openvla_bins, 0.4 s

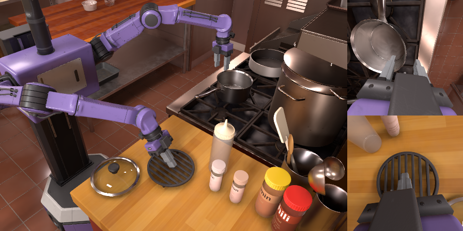R -6 180 1018, 49 83 28, -53 54 -66, 0. L 243 -252 1380, 6 81 58, -64 -41 65, 51. Camera 825, 1 -76 -65

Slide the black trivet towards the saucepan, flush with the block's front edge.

113 88 175 128 128 128 0 128 128 128 128 128 128 138
